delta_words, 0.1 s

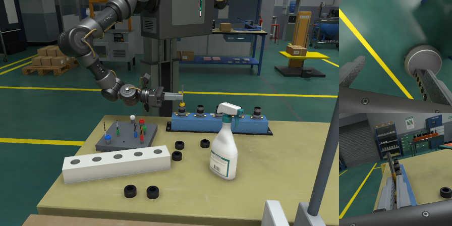R 43 362 1009, 99 0 -11, -11 0 -99, 6. L 648 61 1520, 0 100 0, -79 0 -61, 110. Base. Camera 503, 0 39 92, 100 0 0

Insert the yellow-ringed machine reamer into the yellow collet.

R down 5 tipaway 0 close 6 L right 0 B500500500
